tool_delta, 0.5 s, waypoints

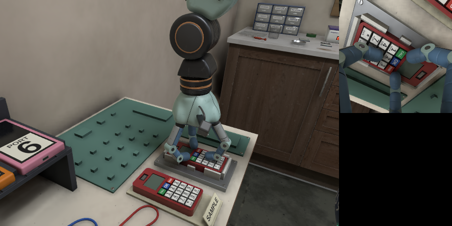R 77 325 431, 11 99 -5, -89 12 44, 37, tips 0 -28 132, 22 13 130, -23 13 130. Base. Camera 345, 3 46 89, 100 -6 0

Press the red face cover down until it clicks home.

R499499495502500502555t500488511i535524518m465524518 B500500500
